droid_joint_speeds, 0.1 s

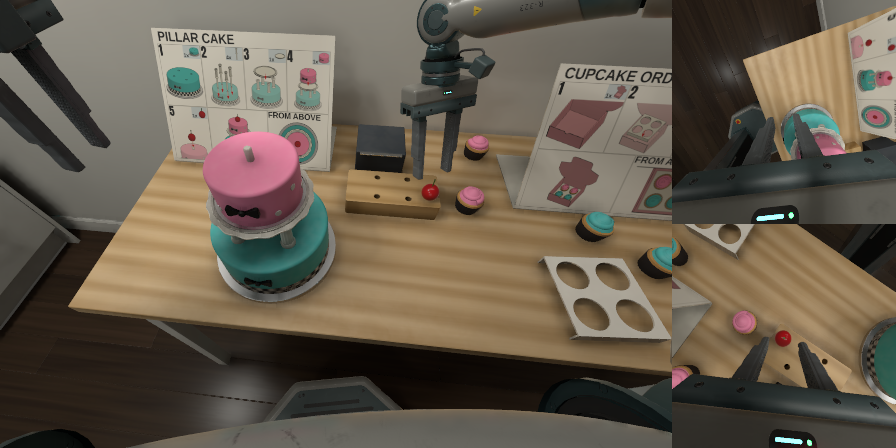R joints 114 33 -126 94 -58 84 33, 560 -244 115, -33 -8 -94, -26 97 1, 56. L joints 129 57 -99 123 -60 97 -43, 441 283 302, 1 -1 -100, 94 -34 1, 34. Torso joints 585. Camera 129 -6 540, 58 -5 -81, -8 -100 0

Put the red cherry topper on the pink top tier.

[0.00, 0.00, 0.00, -0.01, 0.00, 0.01, -0.01, 0.56, -0.03, 0.21, 0.04, -0.03, -0.06, 0.15, -0.19, 0.73, 0.000]
